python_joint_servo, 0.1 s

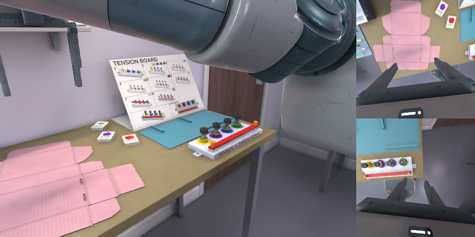R joints 97 58 -81 140 -77 97 -91, 400 -259 206, 0 0 -100, -12 -99 0, 60. L joints 138 74 -123 113 106 -98 36, 471 473 271, 0 0 -100, 0 -100 0, 128. Torso joints 672. Base. Camera -106 539 380, 75 -56 -35, -60 -80 0
right.servo_j([1.696, 1.014, -1.419, 2.437, -1.336, 1.687, -1.583])
right.gripper.move(0.060)
left.servo_j([2.401, 1.291, -2.144, 1.968, 1.853, -1.702, 0.632])
left.gripper.move(0.128)
torso.move(0.672)
base.move(0.000, 0.000, 0.000)

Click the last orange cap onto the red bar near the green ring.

finish()
